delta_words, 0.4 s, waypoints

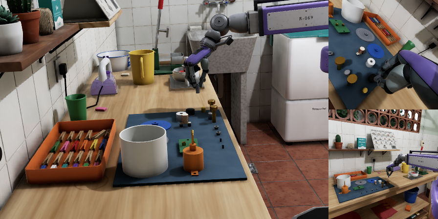R 98 397 1448, 1 100 -9, -92 -2 -39, 5, tips 16 37 122, 23 60 122, 6 55 123, -8 28 65, -17 31 57. Base. Camera 513, -2 32 95, 100 6 0

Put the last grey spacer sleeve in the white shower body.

R left 11 up 7 away 109 tipaway 1 cw 10 close 5t498509497i500498500m500493497r500500498l500500501 B500500500
